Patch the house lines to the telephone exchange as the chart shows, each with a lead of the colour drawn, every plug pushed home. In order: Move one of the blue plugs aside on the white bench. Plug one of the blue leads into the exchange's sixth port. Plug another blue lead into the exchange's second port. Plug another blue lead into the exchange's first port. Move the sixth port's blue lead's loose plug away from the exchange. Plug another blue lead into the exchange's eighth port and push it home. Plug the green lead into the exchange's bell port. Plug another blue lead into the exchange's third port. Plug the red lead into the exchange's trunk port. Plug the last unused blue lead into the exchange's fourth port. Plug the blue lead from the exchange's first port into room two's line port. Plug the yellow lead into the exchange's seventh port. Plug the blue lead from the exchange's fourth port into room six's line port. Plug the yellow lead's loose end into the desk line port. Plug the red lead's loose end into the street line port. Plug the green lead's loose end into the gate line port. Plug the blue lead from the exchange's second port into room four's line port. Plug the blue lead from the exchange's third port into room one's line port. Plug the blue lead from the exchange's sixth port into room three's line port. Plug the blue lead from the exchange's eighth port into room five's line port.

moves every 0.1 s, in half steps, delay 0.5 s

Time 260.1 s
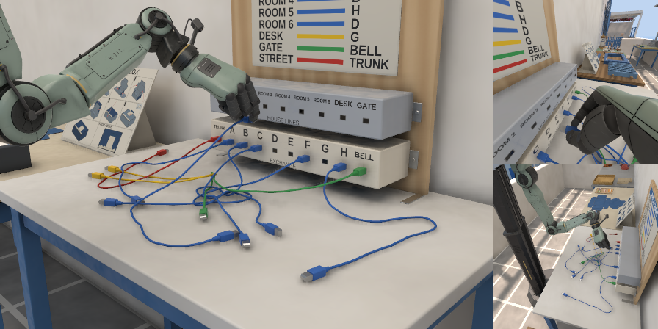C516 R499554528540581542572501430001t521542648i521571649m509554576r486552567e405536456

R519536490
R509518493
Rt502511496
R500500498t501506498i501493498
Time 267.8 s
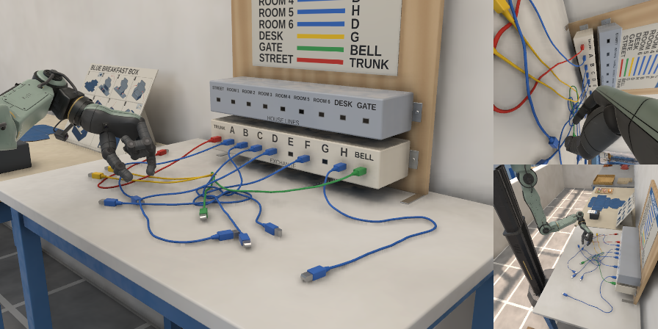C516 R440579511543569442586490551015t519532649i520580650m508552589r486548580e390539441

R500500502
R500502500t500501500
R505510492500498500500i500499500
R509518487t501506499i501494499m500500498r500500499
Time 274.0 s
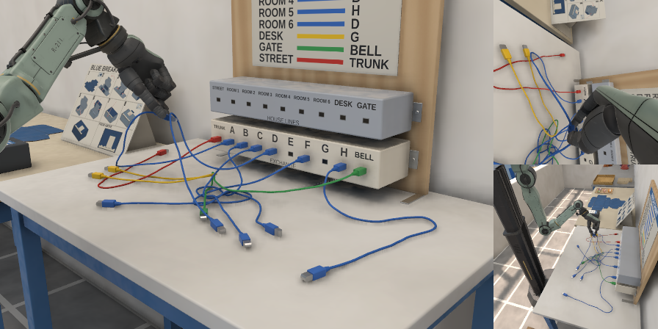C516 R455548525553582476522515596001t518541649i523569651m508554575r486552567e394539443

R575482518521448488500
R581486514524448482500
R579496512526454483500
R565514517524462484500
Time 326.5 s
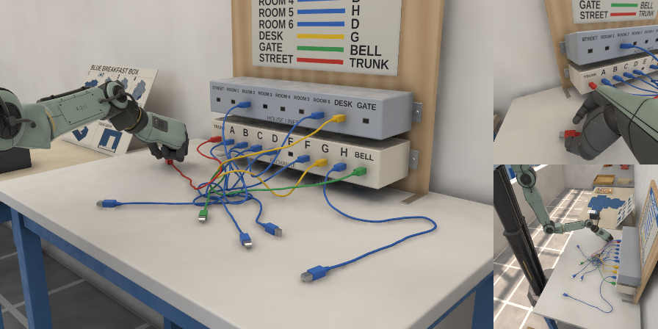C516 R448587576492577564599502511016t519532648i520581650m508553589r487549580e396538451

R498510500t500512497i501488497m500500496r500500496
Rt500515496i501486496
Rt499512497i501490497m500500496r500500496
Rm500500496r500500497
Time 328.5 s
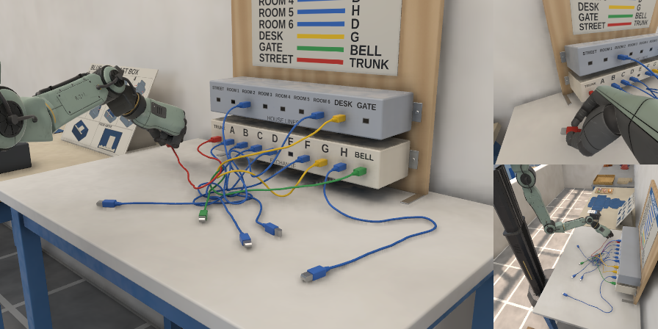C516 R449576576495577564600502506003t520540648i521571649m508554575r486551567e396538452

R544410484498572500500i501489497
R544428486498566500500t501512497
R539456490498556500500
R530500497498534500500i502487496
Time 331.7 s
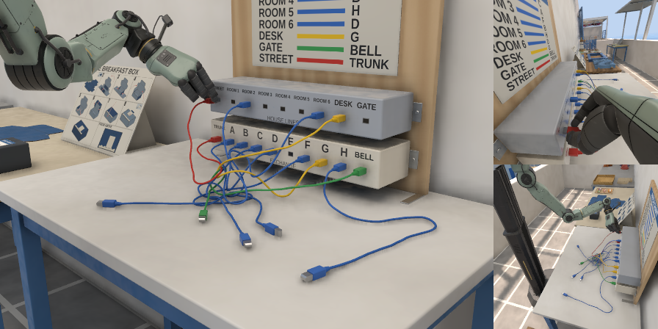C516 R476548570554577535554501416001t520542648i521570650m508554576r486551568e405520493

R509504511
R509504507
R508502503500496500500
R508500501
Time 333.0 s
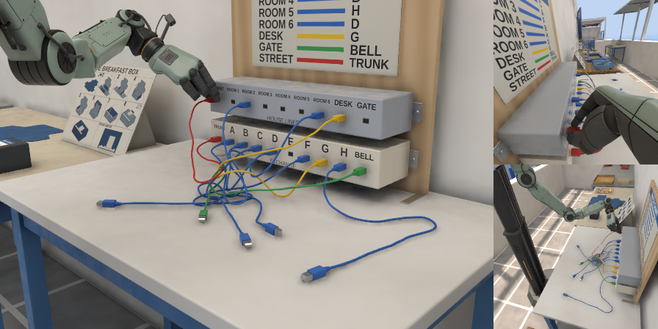C516 R477548572554577534553500415001t519542648i521571650m508554576r486551567e406518495

R505500507500502500500
R509502511t507534485i507466483
R513502513500502500500i507465482
R514504516500502500500t508536483i508464481
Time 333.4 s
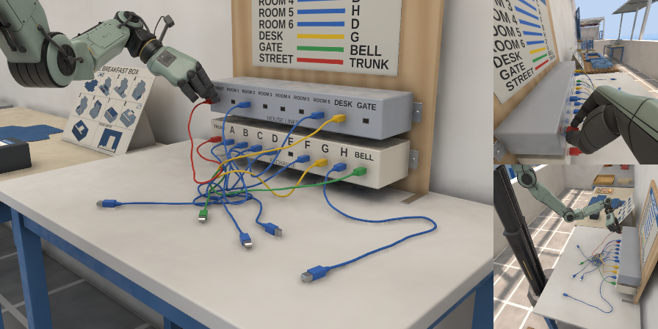C516 R476549571554577533551500414000t521542648i522569649m508554576r486551568e405519494

R518506518500502500500i508463481
R520506520502502500500t505536483
R518506522502502500500
R512508519
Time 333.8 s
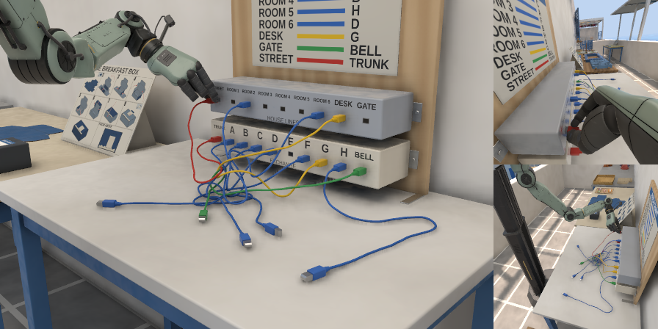C516 R476548571555577532551500414000t520543648i521570650m508554576r486551567e406517496

R507506507500496500500
R506506499500490500500
R506504499500492500500
R506504501500496500500
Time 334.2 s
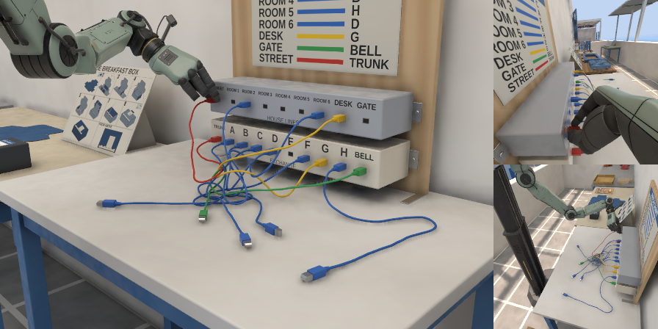C516 R478548572556577531549500413000t518545647i521571650m508554576r486551567e407515498

hold
hold
R504502502t503518494i503480493
R502502500t499500500i500499500
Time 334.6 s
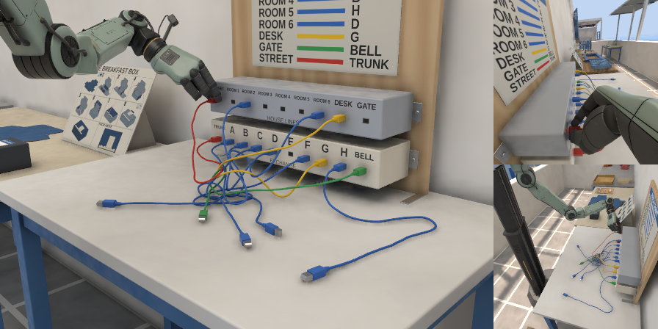C516 R478548573555577532551500414000t517546647i521572650m508554576r486551567e407516497

R502502500t500499500i500501500
R500502500
Rt501500499i500500499
R496498500i500501500
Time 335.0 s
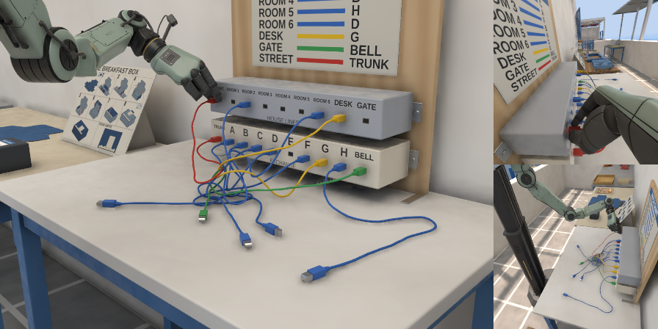C516 R478548573554577533552500414000t517545647i521572650m508554576r486551567e406517496

R490482495t500496500i499504500m500500501r500500501
R485466486t502490501i499508500m500500502r500498506
R484456480498500502500m500499509r500497508
R491454475493498505500i500503499m500499506r500497508
R509456471483494508500t501498501i500499500m499499509r500499506
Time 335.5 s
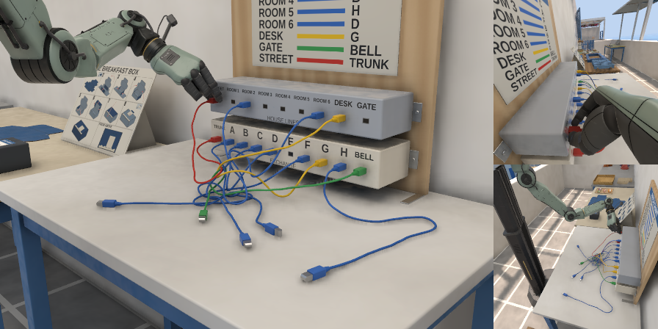C516 R478548572554577533552500415002t516542647i521574650m508554576r486551567e406517496

R529460469471488511500m499500506r500500504
R548468463458484516500m500500506
R557478452450480519500r500500502
R554492441446476521500
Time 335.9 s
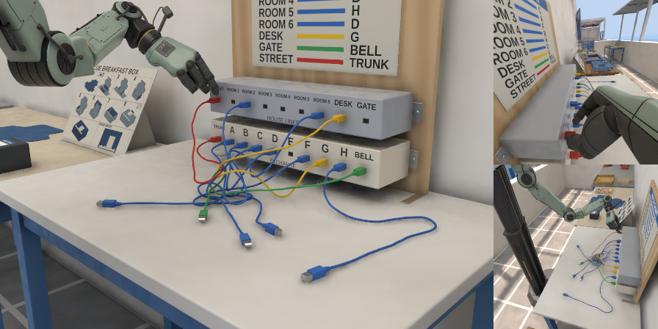C516 R475540569553578533553500415014t518534648i520582650m508553581r487549574e405519494

R544506428443476524500
R531522413443476526500
R520538404445476528500
R506550400449478529500
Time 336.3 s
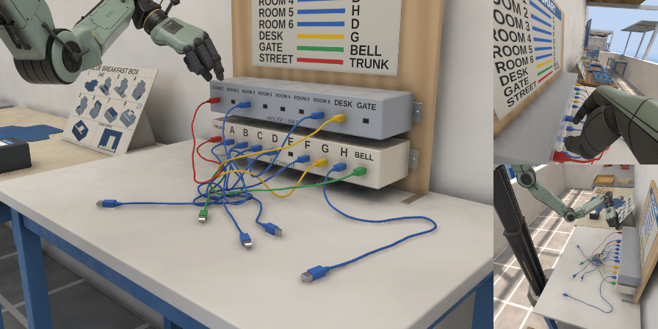C516 R480533562544588520560487421015t519532649i520580650m508552588r487548579e409517495

R496556401453480529500
R488562404457482528500
R481566408461484528500
R477572409465486527500
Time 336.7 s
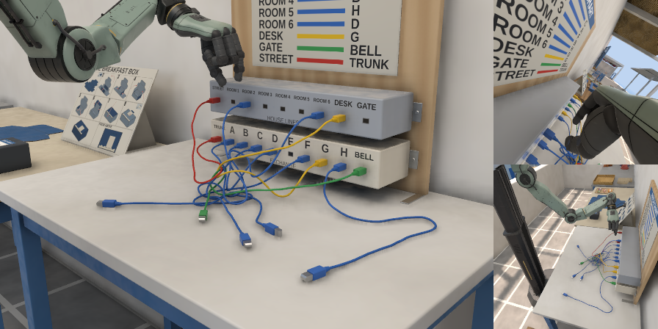C516 R490535545527595486577470443015t519533649i520580650m508552589r487548580e416517492

R473574413469488525500
R470572417471490523500
R472570421472490521500
R475568433476492518500
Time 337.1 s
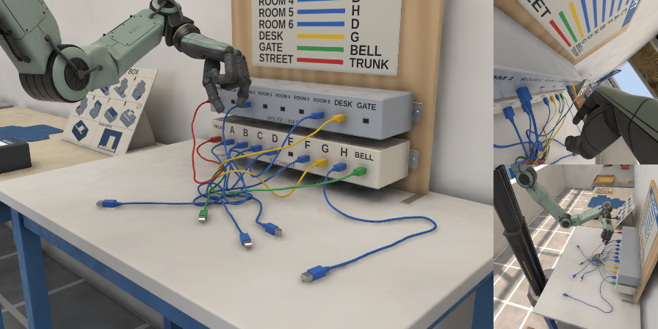C516 R490547522511589455591472468015t519533649i520580650m508552589r487548580e415525480

R479564448481496512500
R487554467487498507500
R492548483494498503500
R497530494
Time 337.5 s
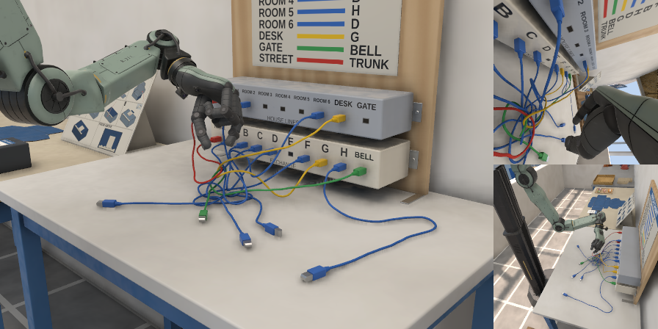C516 R483564499500574433598486484015t519533649i520580650m508552589r487548580e408533464

hold
R500500500
hold
hold
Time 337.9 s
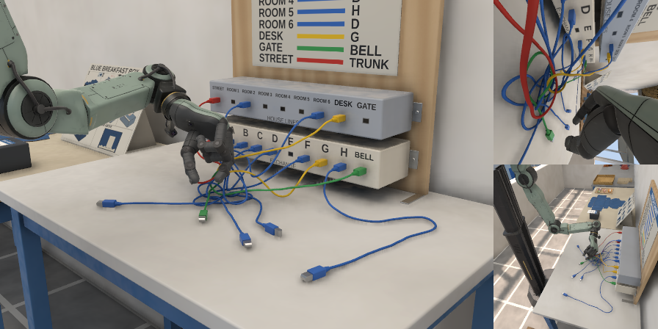C516 R479576488496565424599492489015t519533649i520580650m508552589r487548580e406535460

R499508494500498500500
R495516485500496500500
R494522481500494500500
R496526481502494500500
R496528483
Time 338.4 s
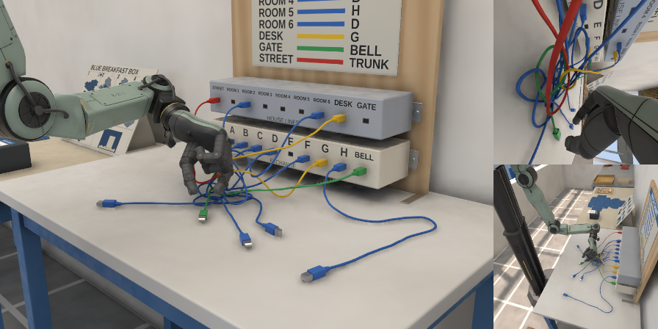C516 R479579487497564423599492489015t519533649i520580650m508552589r487548580e405535459

R497526490500498500500
R498524496
R500522498500498500500
R500514500
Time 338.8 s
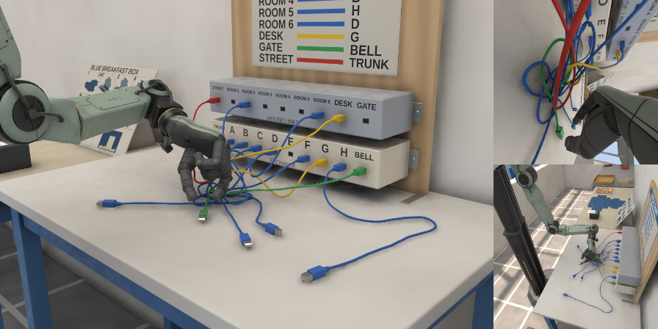C516 R478583485499564423599492492015t519533649i520580650m508552589r487548580e403536456

R498508498
Rt504499501
Rt505498501
Rt505500501i500498500
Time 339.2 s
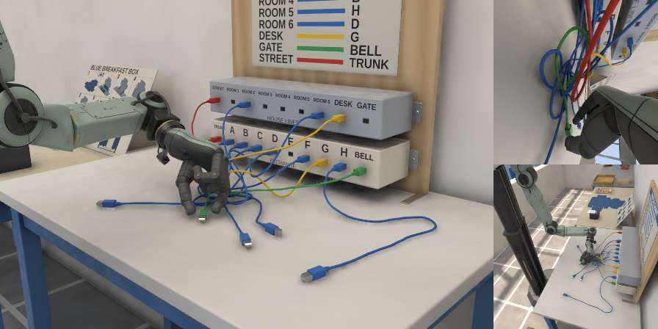C516 R478589482500564424600493494015t519533649i520580650m508552589r487548580e402537453

Rt504503500i500495500
Rt504505500i501494500
Rt504506500i501493499
Ri501491499
Rt503505500
Rt503506500i501492500
Ri501491499
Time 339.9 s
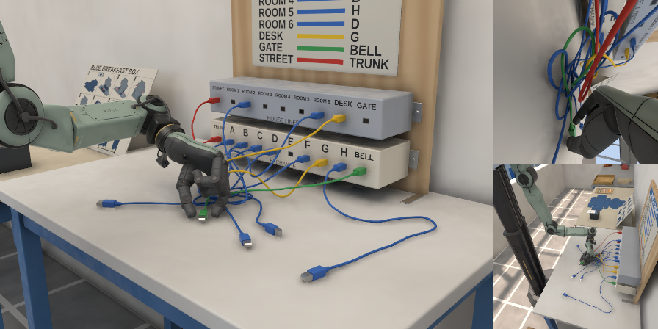C516 R478590483500564424600493494013t516534649i520579651m508552589r487548580e402537454

R498506500t503505500i502490499
Rt503505500i502488499
Rt503502499i502491498
Rt503507498i502487496m500500499r500500499
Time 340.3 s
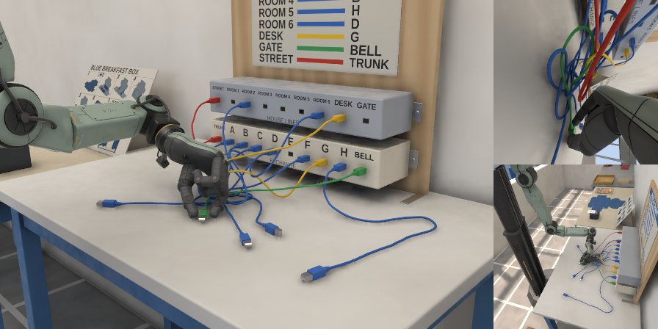C516 R478590483501564423600492494006t516539649i521575651m508552589r487548580e402537453

Rt503513496i503482494m500499496r500500496
Rt504516495i504479493
Rm500500496r500500496
Rt503516495i504478492m500500496r500500497
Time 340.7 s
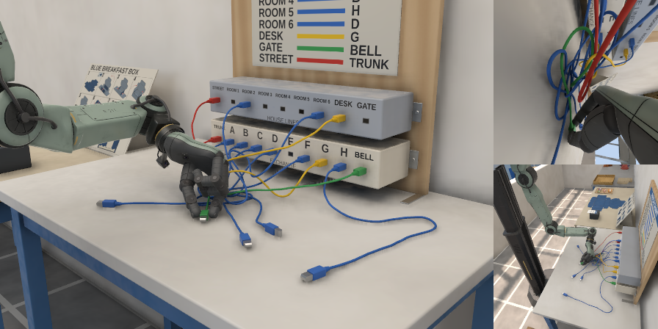C516 R478589483501564423600492494001t517542649i521572652m508552589r487548580e402537454

Rt503515495m500500496r500500497
Rm500500496r500501497
Rm500500496r500501497
R496506498
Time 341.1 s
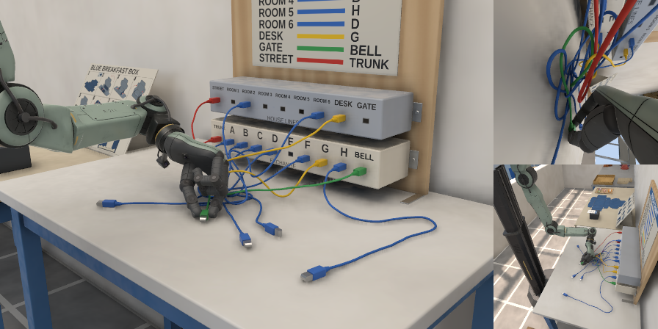C516 R478589483501564423599492494000t518544648i521572652m508552586r487548576e402537454

R501492492m500500497r500501497
R506474484500500502500
R510458479500500500500t502513496i502483494m500501498r500501497
R510452477500498500500i502484495r500501498
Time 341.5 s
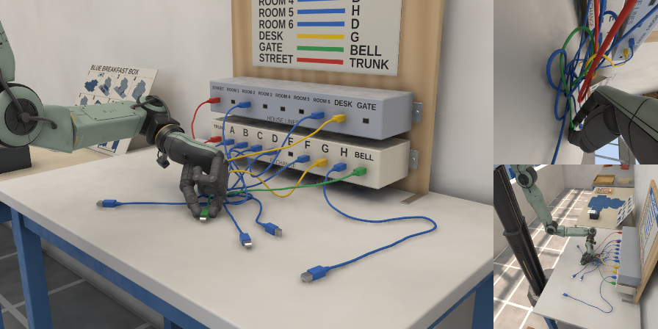C516 R478589483501564423599492494000t518544648i521572652m508552582r487548573e402537454

R514452479500492500500t503515496i503482494m500502498r500502499
R518452482498488498500i503482494
R525444491498476498500
R534436498500460500500
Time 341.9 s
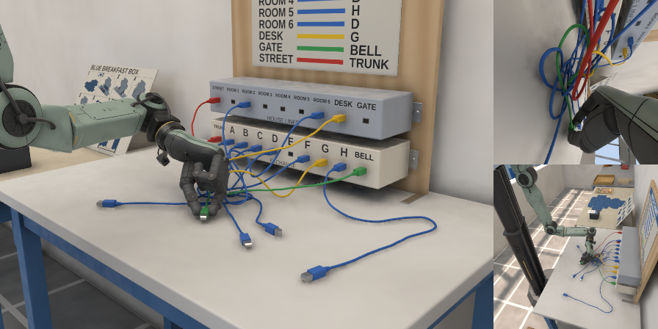C516 R479586481501564423600492495000t518543648i522570651m508552578r487550569e401538451

R542430500500450500500
R546428501500444498500t504517495i503482494
R550432501500440498500i503481494
R550436501500440498500
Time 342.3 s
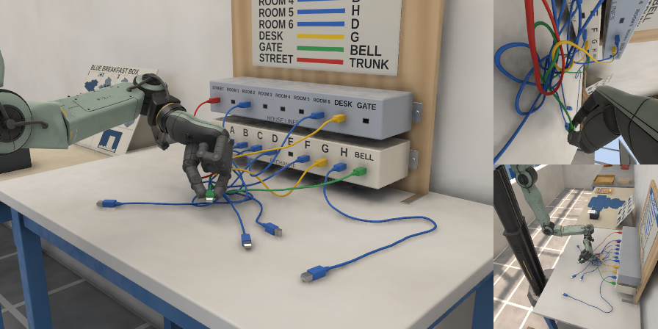C516 R482576477505565424600492500001t517542649i522570651m508554576r486552568e399538447

R546444501502444496500
R542456502502450496500
R538466500502456498500
R536472500502460498500
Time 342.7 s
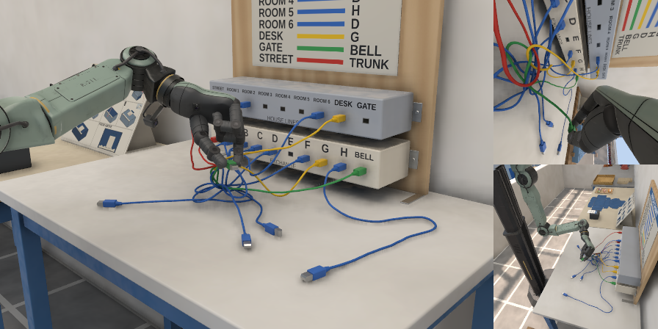C516 R494559477535565433591492540001t517542649i522570651m508554575r486552568e392540436

R534476500502462498500
R534478500502462498500
R534480500502464500500
R534482498502464500500
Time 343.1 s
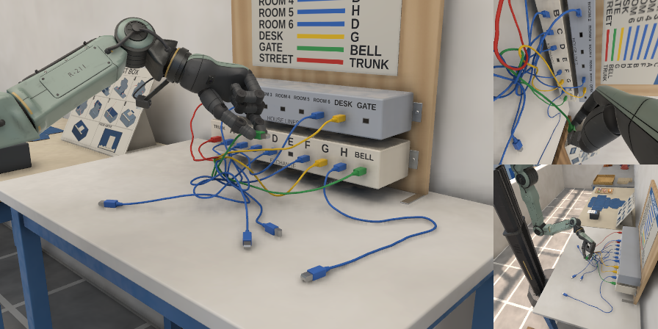C516 R505548479559565452568491572001t518542649i521570652m508554575r486552568e388540432

R536486498500464500500
R538488498500462500500
R540488498502460500500
R542490498502458500500
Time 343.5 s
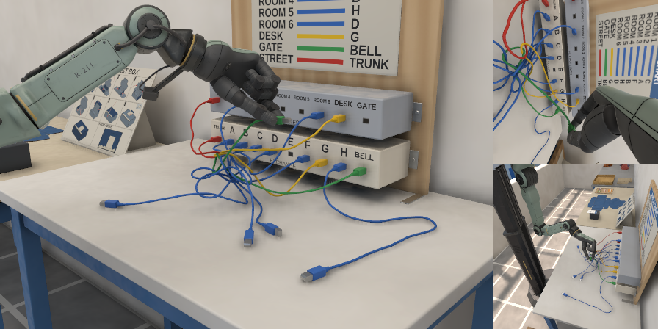C516 R513543480571565472545490589001t518542649i521570652m508554575r486552568e391540434

R548494499502452500500
R557498498502444502500
R559502496500444502500
R555506496500450502500
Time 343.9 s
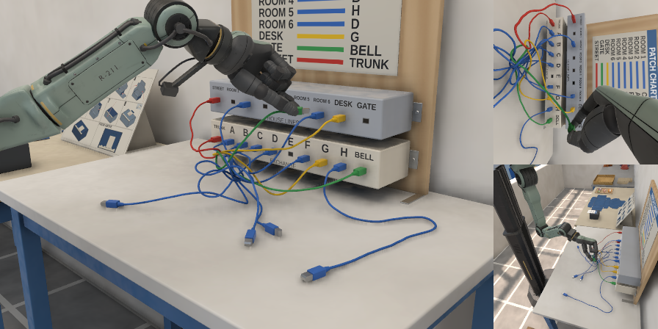C516 R520540480576564490521490597001t518542649i521570652m508554575r486552568e398539436

R548510499500456502500
R542512500500460502500t502518494
R538516502500464502500
R538516502500466502500
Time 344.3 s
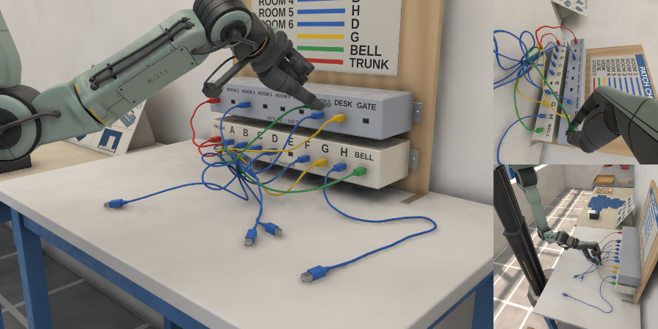C516 R530538481574564519485488598001t518542649i521570652m508554575r486552568e417536435

R535520510500470502500
R532526517500476502500
R524530523500484500500
R513528526498492500500
